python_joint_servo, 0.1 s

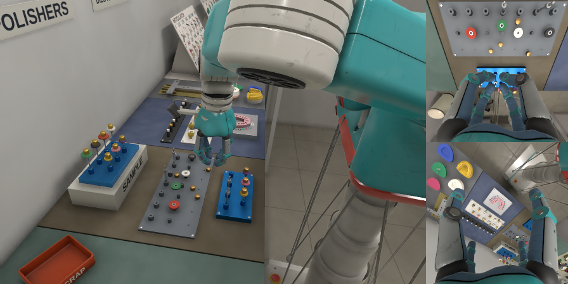R joints 113 73 -75 115 123 -97 -21, 354 -223 1182, 0 0 -100, 0 100 0, 126, tips 0 -73 123, 72 0 123, 0 72 123, -72 0 123. L joints 105 57 -104 115 -77 65 33, 409 184 969, 1 0 -100, 78 -63 1, 15, tips 0 14 123, 14 0 123, 0 -14 123, -14 0 124. Torso joints 453. Camera 293 676 1341, 20 -81 -55, -96 -26 4
right.servo_j([1.967, 1.267, -1.313, 2.008, 2.153, -1.694, -0.368])
right.gripper.move(0.126)
right.move_thumb(0.000, -0.073, 0.123)
right.move_index(0.072, 0.000, 0.123)
right.move_middle(0.000, 0.072, 0.123)
right.move_ring(-0.072, 0.000, 0.123)
left.servo_j([1.832, 0.990, -1.808, 2.000, -1.350, 1.130, 0.579])
left.gripper.move(0.015)
left.move_thumb(0.000, 0.014, 0.123)
left.move_index(0.014, 0.000, 0.123)
left.move_middle(0.000, -0.014, 0.123)
left.move_ring(-0.014, 0.000, 0.124)
torso.move(0.453)

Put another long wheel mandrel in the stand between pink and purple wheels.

right.servo_j([1.963, 1.267, -1.315, 2.012, 2.150, -1.690, -0.366])
left.servo_j([1.806, 0.925, -1.798, 1.794, -1.295, 1.161, 0.431])
left.move_thumb(0.000, 0.015, 0.123)
left.move_ring(-0.015, 0.000, 0.124)
torso.move(0.455)
